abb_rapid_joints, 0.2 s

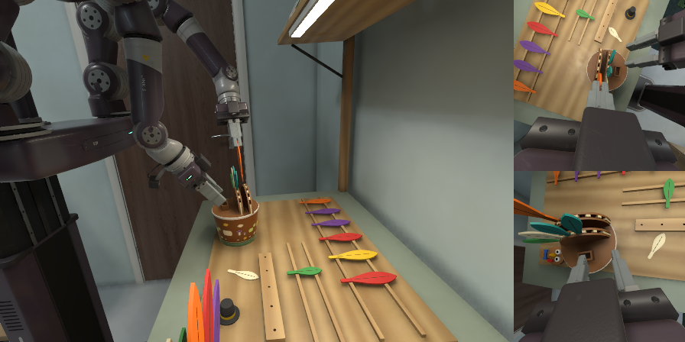R joints -27 21 59 106 0 -43 16, 382 -27 170, 53 27 -80, 24 -96 -16, 40. L joints 2 6 58 82 50 40 -120, 439 92 280, 10 -48 -87, -98 -21 0, 2. Torso joints 879. Base. Camera 474 -621 413, 2 96 -30, 100 -5 -6
T_ROB_R: MoveAbsJ [-26.6,21.1,59.3,105.6,-0.3,-42.6,15.7], vmax, fine, tool0;
T_ROB_R: g_MoveTo 39.7;
T_ROB_L: MoveAbsJ [1.6,5.7,58.2,81.9,49.6,39.6,-119.8], vmax, fine, tool0;
T_ROB_L: g_MoveTo 1.7;
Set_torso [879.3];
Set_base [0.0,0.0,0.0];

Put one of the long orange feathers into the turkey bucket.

T_ROB_R: MoveAbsJ [-19.9,22.7,57.8,100.1,-0.3,-25.9,20.7], vmax, fine, tool0;
T_ROB_L: MoveAbsJ [1.6,7.9,55.5,83.6,50.7,38.8,-121.2], vmax, fine, tool0;
T_ROB_L: g_MoveTo 0.0;
Set_torso [882.7];
Set_base [0.0,0.2,0.0];
